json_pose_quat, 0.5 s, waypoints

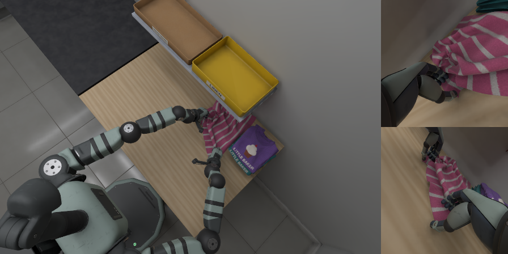R 614 -117 833, -1 15 -99, 97 25 3, 46, tips 12 9 104, 18 69 105, 3 68 105, -10 69 102. L 718 60 834, 3 -13 -99, -99 -12 -1, 33, tips 13 -16 105, 17 -62 105, 3 -62 105, -10 -62 102. Base. Camera 331 -172 1963, 26 20 -95, 74 -67 6
{"right": {"position": [0.614, -0.117, 0.833], "rotation": [0.048, -0.609, -0.790, -0.059], "gripper": 0.046, "thumb": [0.012, 0.009, 0.104], "index": [0.018, 0.069, 0.105], "middle": [0.003, 0.068, 0.105], "ring": [-0.010, 0.069, 0.102]}, "left": {"position": [0.718, 0.060, 0.834], "rotation": [0.041, 0.747, -0.661, 0.054], "gripper": 0.033, "thumb": [0.013, -0.016, 0.105], "index": [0.017, -0.062, 0.105], "middle": [0.003, -0.062, 0.105], "ring": [-0.010, -0.062, 0.102]}, "base": [0.000, 0.000, 0.000]}

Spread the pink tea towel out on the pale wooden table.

{"right": {"position": [0.613, -0.117, 0.826], "rotation": [0.050, -0.608, -0.790, -0.057], "thumb": [0.014, 0.011, 0.104], "middle": [0.003, 0.069, 0.106], "ring": [-0.010, 0.067, 0.102]}, "left": {"position": [0.717, 0.060, 0.829], "rotation": [0.041, 0.747, -0.661, 0.059], "gripper": 0.035, "thumb": [0.013, -0.017, 0.105], "middle": [0.003, -0.065, 0.106], "ring": [-0.010, -0.061, 0.102]}}
